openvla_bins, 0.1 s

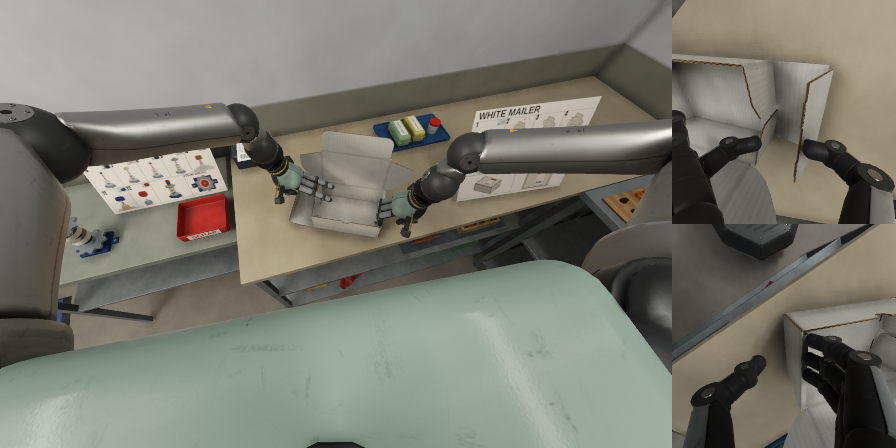R 171 -16 696, -22 31 93, -95 -26 -14, 42, tips 0 -30 145, 23 32 147, 0 30 146, -23 28 146. L -110 -99 742, 30 37 88, -94 -6 35, 41, tips 0 28 127, 23 -103 129, 0 -31 130, -23 -101 131. Base. Head -11 62. Camera 695, 0 -47 -88

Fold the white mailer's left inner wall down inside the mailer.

128 128 128 128 128 128 54 128 128 128 128 128 128 128 128 128 128 128 128 140 128 122 127 139 125 78 128 128 129 128 128 128 128 128 128 128 128 128 128 128 128 128 128
